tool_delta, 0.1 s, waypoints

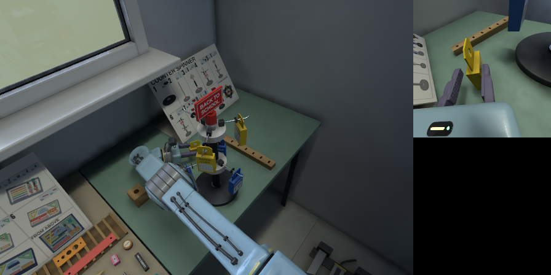R -109 689 646, 95 18 27, 28 0 -96, 36. Base. Camera 738, -6 69 72, 100 8 0

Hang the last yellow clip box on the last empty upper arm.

R501498502500500500464 B500499500
